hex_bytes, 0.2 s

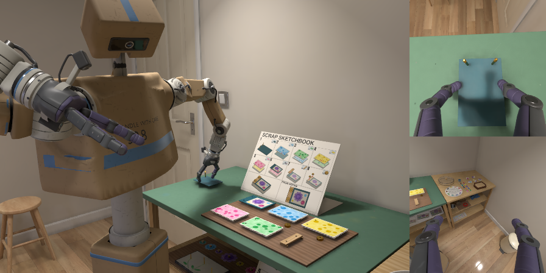R -122 115 536, 85 53 -6, 2 -14 -99, 126, tips 0 -74 146, 0 74 147. L -13 563 1714, -27 91 33, 77 0 63, 68, tips 0 46 146, 0 -39 147. Base. Camera 597, -1 20 98, 100 3 0

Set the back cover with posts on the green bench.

8008008008008008000008008008008008008007B17C86EB7FB7FF810943800800800800800800800800800
